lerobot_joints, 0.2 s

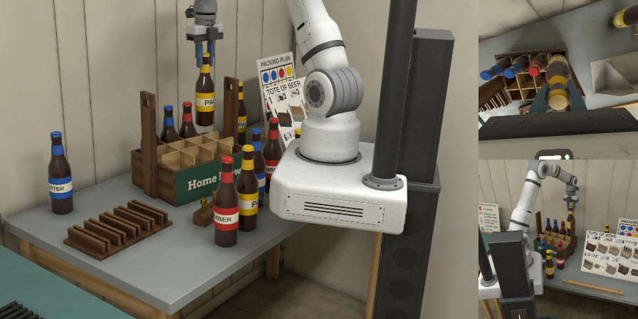R joints 40 29 89 0 61 -7, 498 -370 356, 0 0 -100, -55 -83 0, 31. Torso joints 602. Base. Camera -62 1393 733, 23 -91 -35, -97 -25 2
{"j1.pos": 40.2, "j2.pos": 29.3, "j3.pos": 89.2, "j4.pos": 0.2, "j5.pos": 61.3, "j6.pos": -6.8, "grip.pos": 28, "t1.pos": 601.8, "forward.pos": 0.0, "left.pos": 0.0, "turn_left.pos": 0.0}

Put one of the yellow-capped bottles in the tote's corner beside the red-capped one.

{"j1.pos": 40.1, "j2.pos": 30.2, "j3.pos": 90.4, "j4.pos": 0.2, "j5.pos": 59.2, "j6.pos": -6.7, "grip.pos": 0, "t1.pos": 601.9, "forward.pos": -0.2, "left.pos": 0.0, "turn_left.pos": 0.0}
